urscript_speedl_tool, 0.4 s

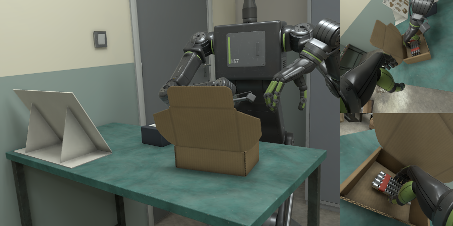R 141 352 1085, 0 100 0, -50 0 -87, 54, tips 16 9 125, 21 78 126, 4 78 126, -12 78 121, -27 73 109. L 321 187 949, 0 100 0, 99 0 -15, 60, tips 15 -9 124, 21 -84 125, 4 -84 125, -12 -85 122, -28 -87 110. Base. Camera 399, -1 19 98, 100 6 0

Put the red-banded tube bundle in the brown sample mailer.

speedl(in_tool([0.000, 0.000, 0.002, 0.00, 0.00, 0.00]), a=5) # right
rq_move(45) # right
set_thumb([-0.003, -0.023, 0.000]) # right
set_index([0.000, 0.038, 0.000]) # right
set_middle([0.000, 0.037, 0.000]) # right
set_ring([0.000, 0.034, 0.000]) # right
set_little([0.000, 0.051, -0.002]) # right
speedl(in_tool([0.000, 0.000, 0.000, 0.00, 0.00, 0.00]), a=5) # left
rq_move(95) # left
set_thumb([0.000, 0.000, 0.000]) # left
set_index([0.000, 0.000, 0.000]) # left
set_middle([0.000, 0.000, 0.000]) # left
set_ring([0.000, 0.000, 0.000]) # left
set_little([0.000, 0.000, 0.000]) # left
set_base([0.000, 0.000, 0.000])
